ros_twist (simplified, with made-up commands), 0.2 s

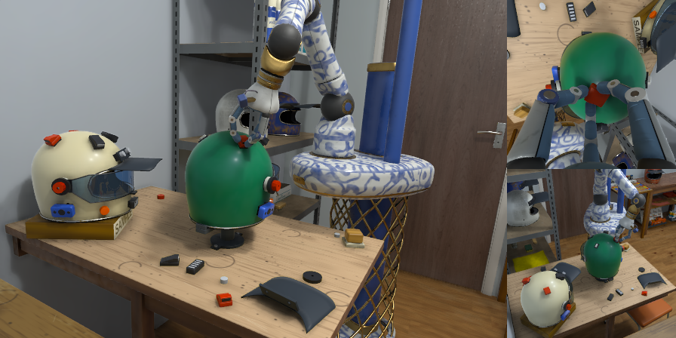R 481 139 313, 13 -38 -92, -1 -93 38, 20, tips 0 -14 144, 19 7 145, -18 9 145. Base. Camera 907 915 429, -49 -84 -21, -87 49 5

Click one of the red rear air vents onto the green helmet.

twist: {linear: {x: 0.001, y: -0.003, z: -0.004}, angular: {x: 0.00, y: 0.00, z: 0.00}}
gripper: {position: 0.004}
thumb: {thumb_x: 0.000, thumb_y: 0.000, thumb_z: 0.000}
index: {index_x: 0.000, index_y: 0.000, index_z: 0.000}
middle: {middle_x: 0.000, middle_y: 0.000, middle_z: 0.000}
cmd_vel: {linear: {x: 0.000, y: 0.000}, angular: {z: 0.00}}
